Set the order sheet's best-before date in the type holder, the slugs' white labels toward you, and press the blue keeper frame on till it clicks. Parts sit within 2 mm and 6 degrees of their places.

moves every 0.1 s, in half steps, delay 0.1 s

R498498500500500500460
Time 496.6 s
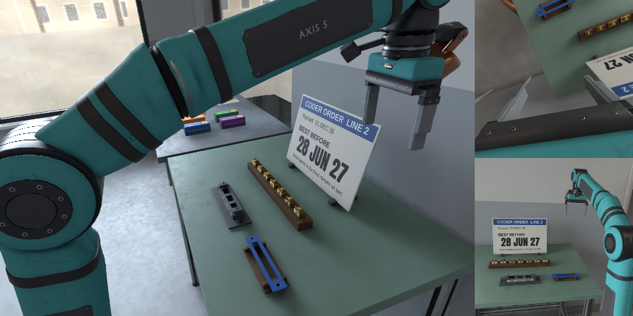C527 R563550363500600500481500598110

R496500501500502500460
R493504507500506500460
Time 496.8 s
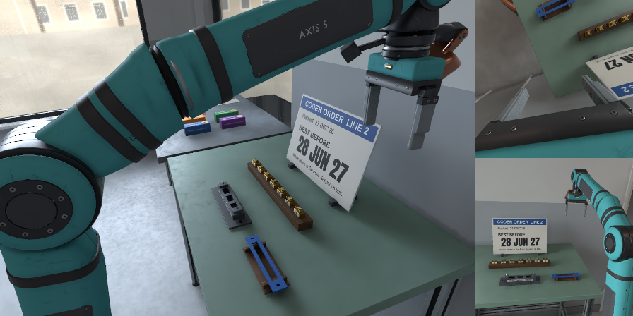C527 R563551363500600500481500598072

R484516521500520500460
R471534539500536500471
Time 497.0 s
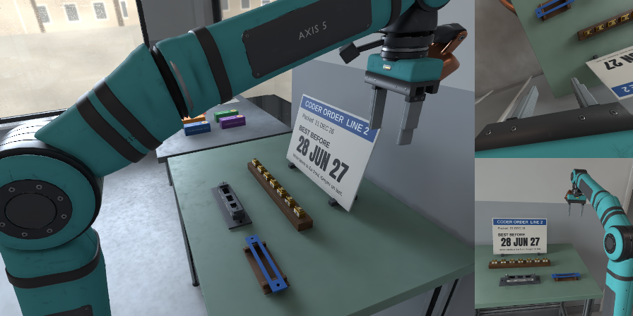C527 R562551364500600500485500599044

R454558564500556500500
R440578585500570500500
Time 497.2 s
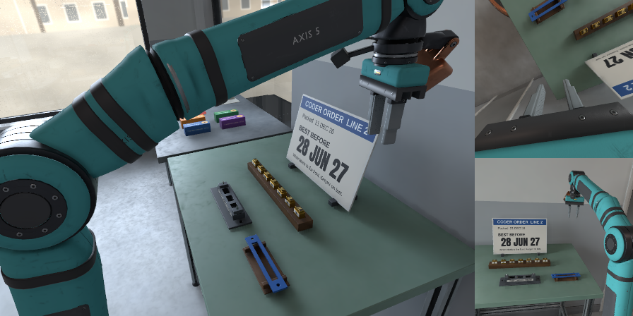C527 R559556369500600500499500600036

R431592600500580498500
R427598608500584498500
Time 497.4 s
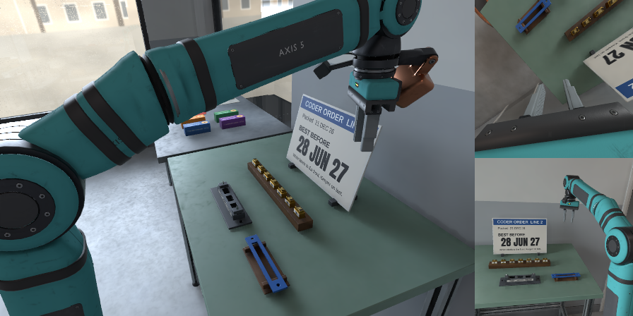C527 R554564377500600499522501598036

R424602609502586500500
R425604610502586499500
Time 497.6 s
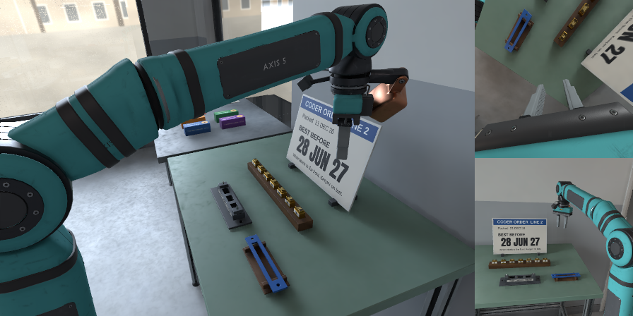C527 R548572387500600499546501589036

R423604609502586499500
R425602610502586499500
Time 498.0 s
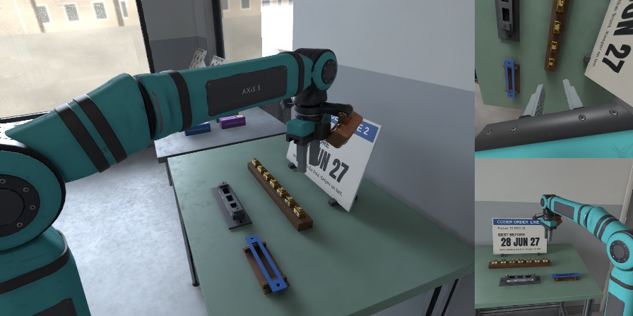C527 R535590405501600499583500556036

R455592566502558501500
R470578543502540501500
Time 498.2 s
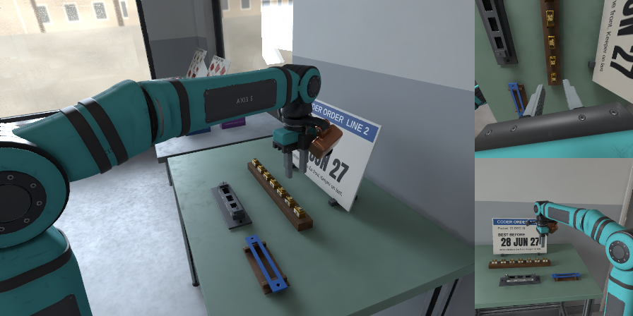C527 R531599412500600499592500539036

R482554521502522501500
R491532507
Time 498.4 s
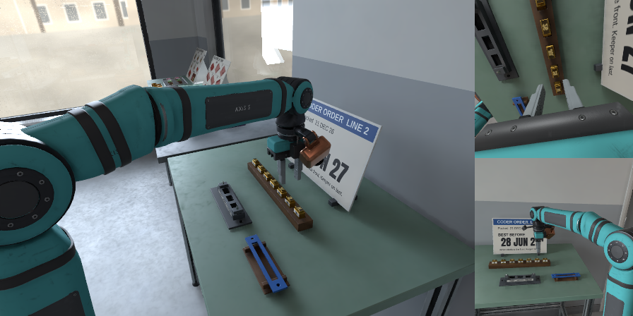C527 R529605415500600500595500531036

R496514501
hold
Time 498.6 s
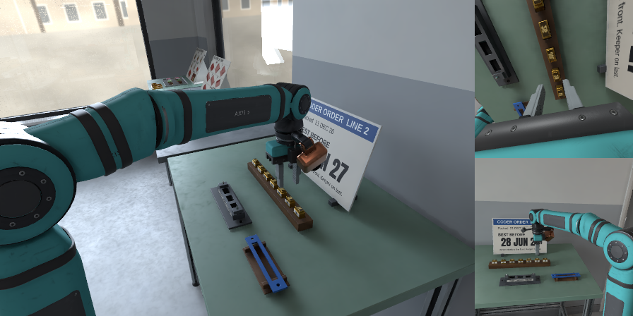C527 R529607415500600500596500530036

hold
hold
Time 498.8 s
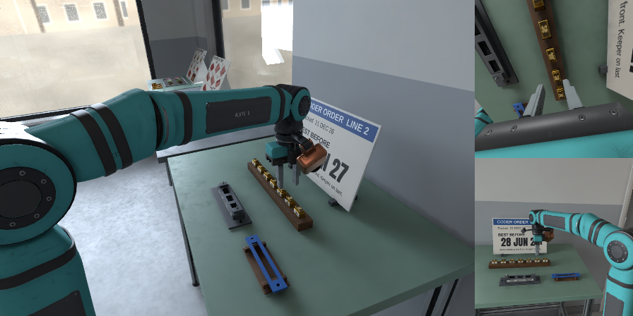C527 R529607415500600500595500530036

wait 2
R499496496
R497494495
hold
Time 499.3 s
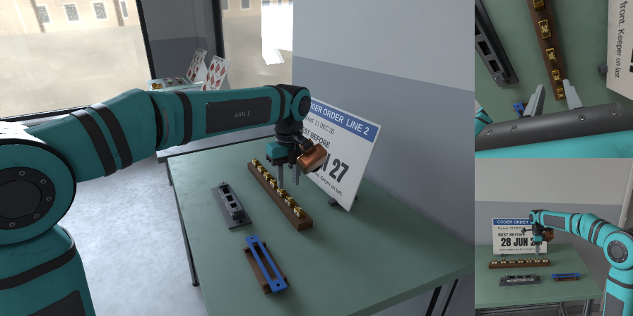C527 R529607415500600500595500530036

hold
hold
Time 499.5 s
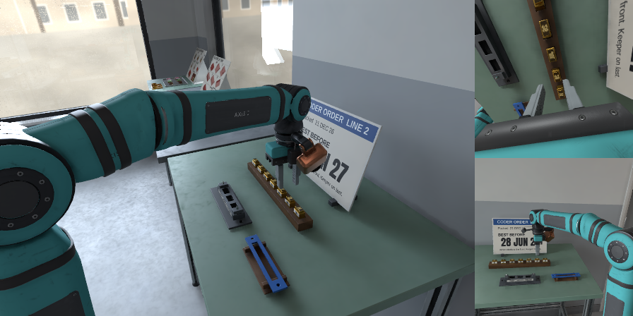C527 R529607415500600500595500530036

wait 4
R501500498
R503504499
R506518500
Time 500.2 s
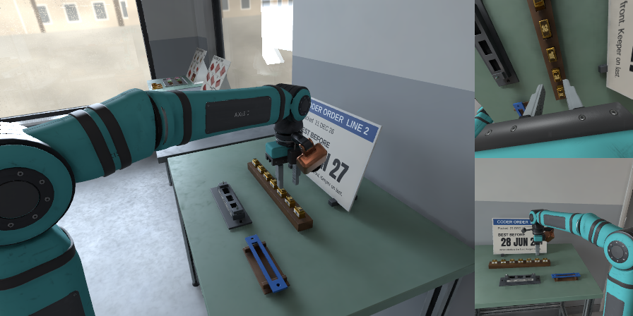C527 R529607415500600500595500530036

R508530500
R508546500501498498500
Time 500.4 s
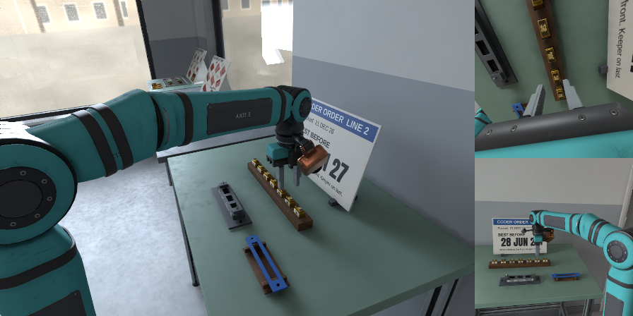C527 R530610415500600500595500530036

R506554500
R503554499
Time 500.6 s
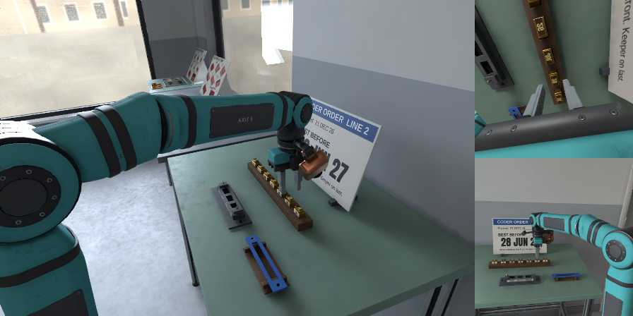C527 R530614415500600500595500530036

R501546498
R499532497
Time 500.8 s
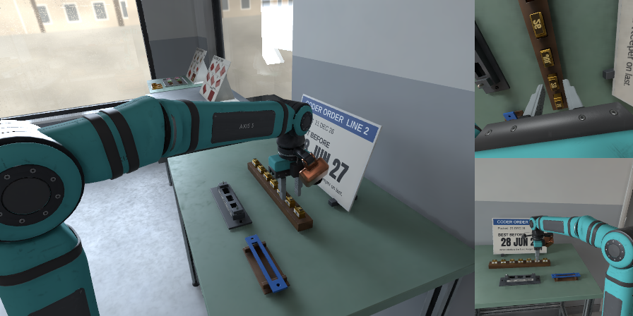C527 R531619415500600500595500531036

R499518497
R499506497
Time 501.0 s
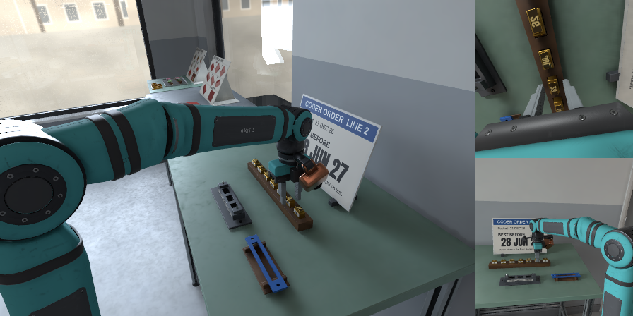C527 R531621415500600500595500531036

hold
hold
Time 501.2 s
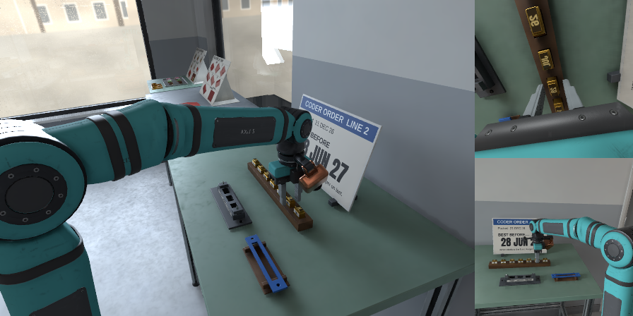C527 R531621415501600500595499531036

R499498497500500500464
hold
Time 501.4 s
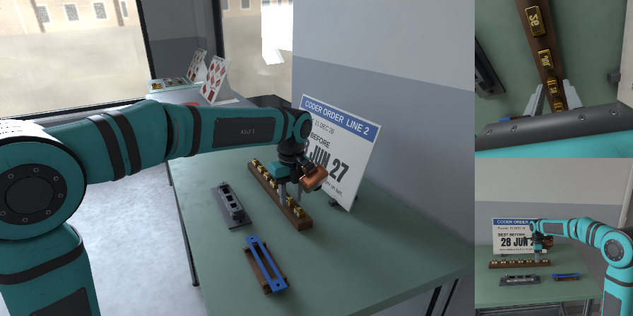C527 R531621415501600500595499531035

hold
hold
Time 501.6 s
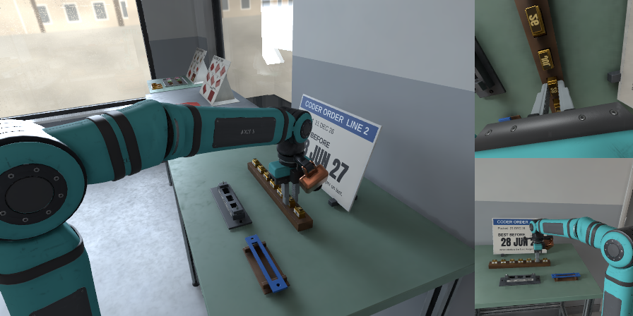C527 R531622415500600500595500531017

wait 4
R499490497
R498482499
R496462499
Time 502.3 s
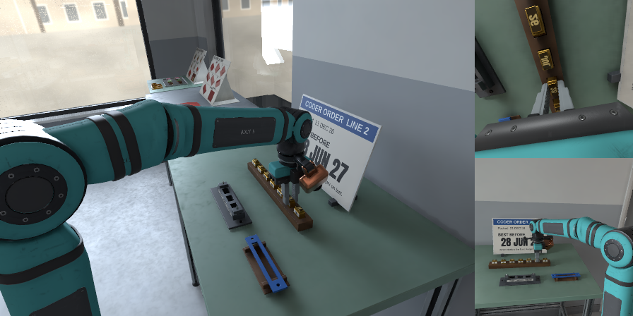C527 R531621415500600500595500531017

R494446500
R479442508
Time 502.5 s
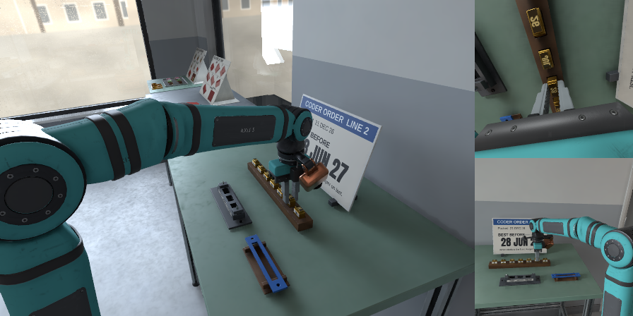C527 R530618415500600500595500531017

R458452518
R428470534
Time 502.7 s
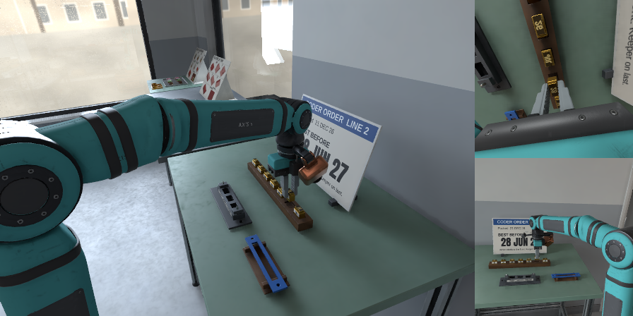C527 R529613416501600500595499531017

R401484546
R381492556
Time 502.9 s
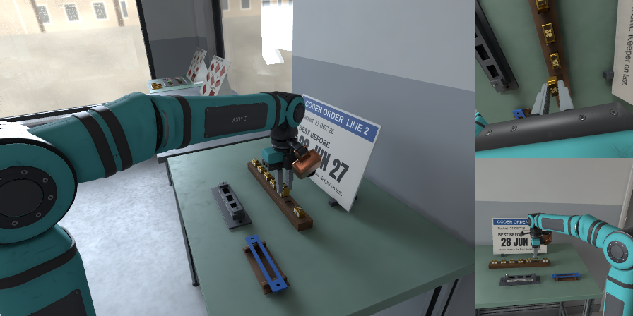C527 R523611419501600500595499530017

R371496561
R368498563
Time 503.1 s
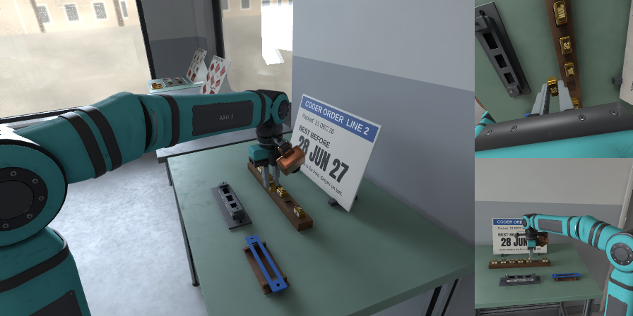C527 R510611426501600500595499530017

R368498562
R378502557
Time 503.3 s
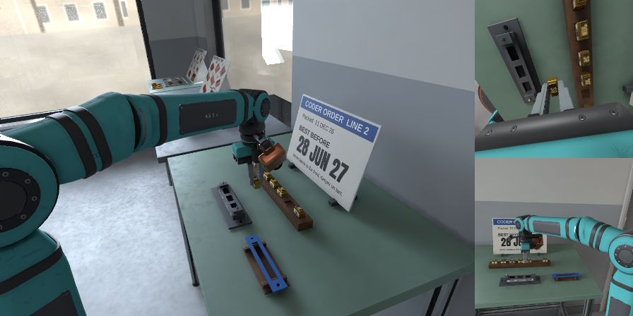C527 R501611430501600500595499530017

R396508548
R426520535
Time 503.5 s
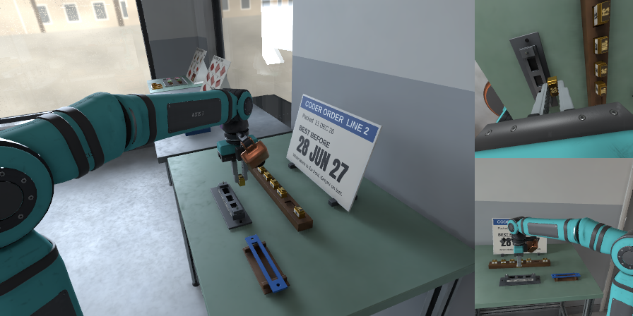C527 R491611435501600500595499531017

R453530521
R478534510499500502500
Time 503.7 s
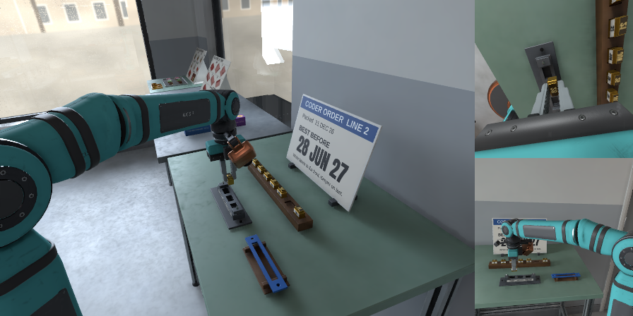C527 R485613438501600500595499531017

R491534501
R496524499
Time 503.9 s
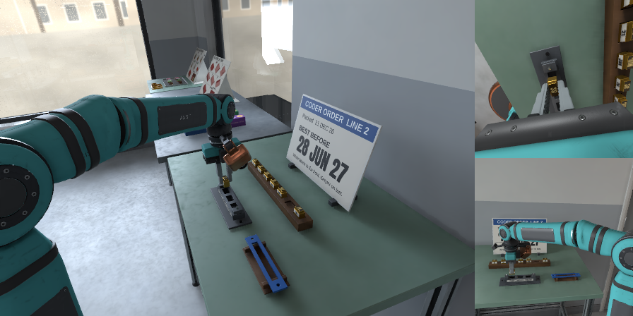C527 R483616439500600499595500531017

R499514497
R499504497
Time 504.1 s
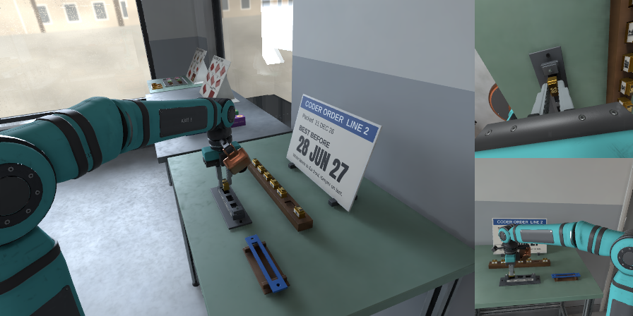C527 R483619439500600499595500531017

hold
hold
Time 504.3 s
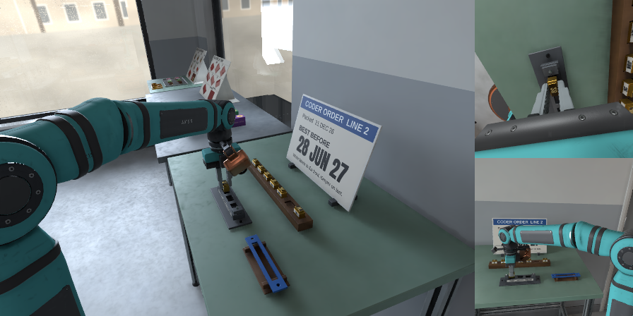C527 R483619439500600499595500531017

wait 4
R499498497
R499500497
R499502497
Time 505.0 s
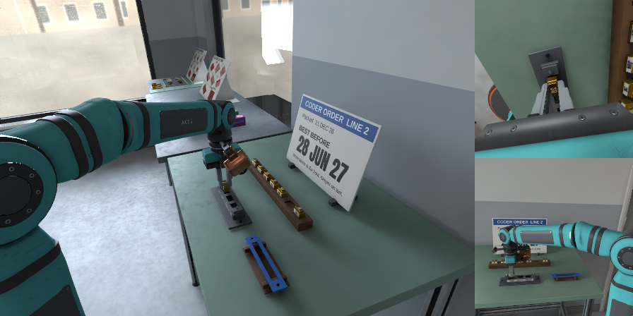C527 R483620439500600499595500531017

R499506497
R499506497
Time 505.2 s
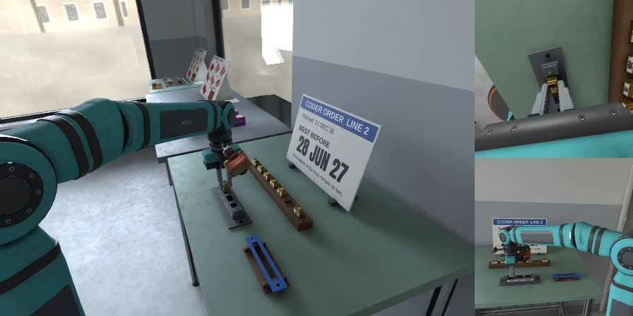C527 R483620439500600499595500531017

R499508497
R499506497
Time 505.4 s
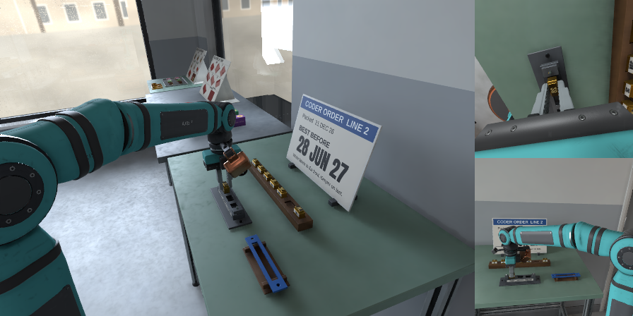C527 R483621439500600499595500531017

R499508497
R499506497
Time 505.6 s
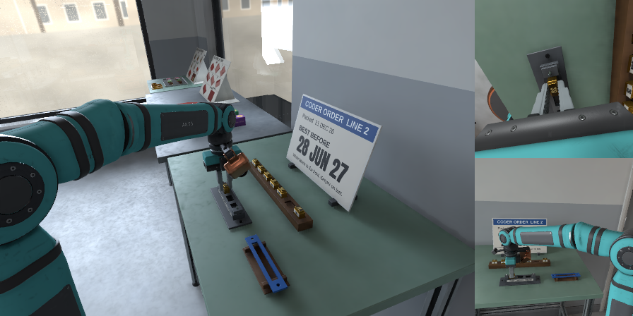C527 R483622439500600499595500531017

R499506497
hold
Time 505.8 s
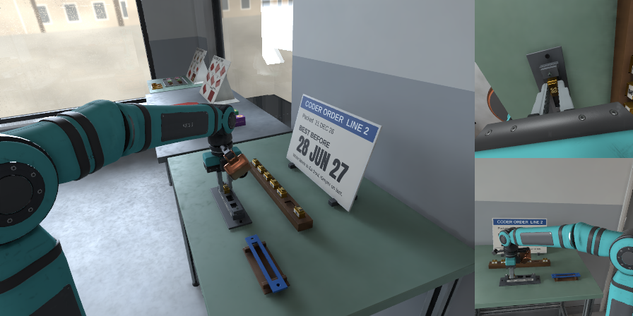C527 R483623439500600499595500531017

R499500497
hold
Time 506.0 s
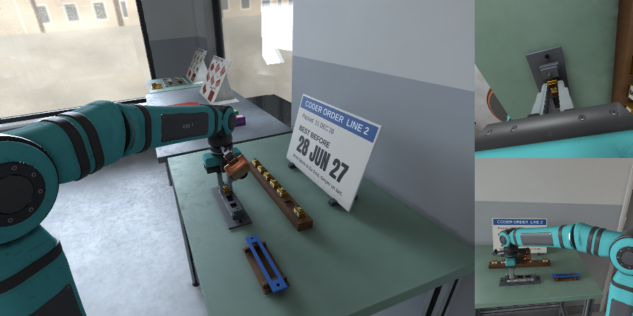C527 R483623439500600499595500531017

hold
R499498497500500500519
hold
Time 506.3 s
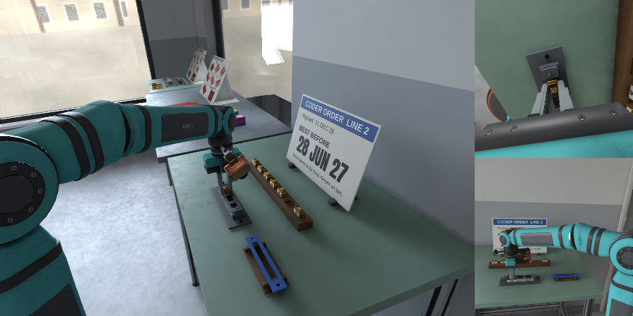C527 R483623439500600499595500531020

hold
hold
